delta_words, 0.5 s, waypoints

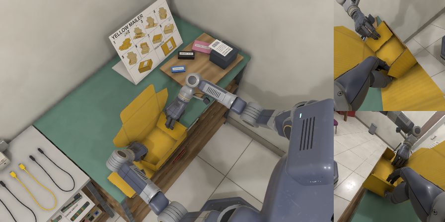R 36 1202 680, -12 98 -14, -65 -18 -74, 27, tips 15 32 123, 24 74 125, 6 75 125, -10 41 62, -21 39 56. L -126 1242 516, -6 100 7, -60 2 -80, 0, tips 15 -47 123, 21 -61 124, 4 -60 125, -12 -59 122, -28 -60 109. Base. Camera 2039, 0 85 53, 100 0 0

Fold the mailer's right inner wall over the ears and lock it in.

R right 2 up 4 away 3 tipnear 7 tipleft 7 close 16t499503499i500495499m500498499r500499501l501500501 L down 11 near 3 tipnear 1t501491496i500504499m500502499r500501500l501499500 B500500500
